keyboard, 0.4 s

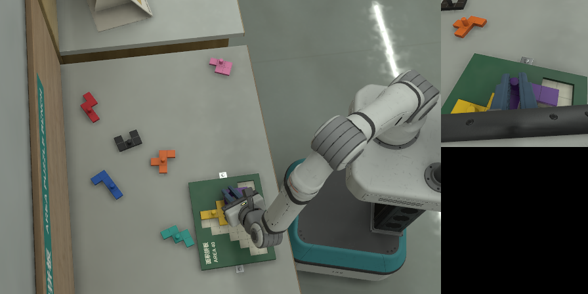R 115 1626 603, -41 57 72, 87 0 49, 11. Base. Camera 1676, 5 91 42, 100 -6 0

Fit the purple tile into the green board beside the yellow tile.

> f4 s1 x3
